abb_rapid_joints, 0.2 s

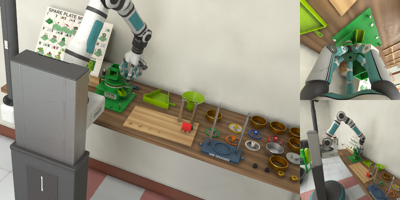R joints 14 23 111 14 49 -113, 538 -69 157, 0 19 -98, 1 98 19, 34, tips 0 -23 147, 22 -7 147, 15 21 148, -16 21 147, -24 -7 148. Torso joints 703. Base. Camera -1106 -655 1119, 82 22 -53, 34 -93 13
MoveAbsJ [13.7,23.1,111.3,14.2,48.9,-112.7], vmax, fine, tool0;
g_MoveTo 33.8;
Set_thumb [0.0,-23.0,147.1];
Set_index [22.1,-7.1,146.6];
Set_middle [15.2,20.6,147.5];
Set_ring [-16.0,20.7,147.2];
Set_little [-23.6,-7.2,148.0];
Set_torso [703.3];
Set_base [0.0,0.0,0.0];

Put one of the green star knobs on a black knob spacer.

MoveAbsJ [13.3,22.5,111.2,13.4,49.3,-111.6], vmax, fine, tool0;
g_MoveTo 34.2;
Set_thumb [0.0,-23.5,147.0];
Set_index [23.1,-7.1,146.1];
Set_middle [14.3,20.9,147.2];
Set_ring [-15.4,20.6,146.7];
Set_little [-23.5,-6.9,147.6];
Set_base [0.2,0.0,0.0];
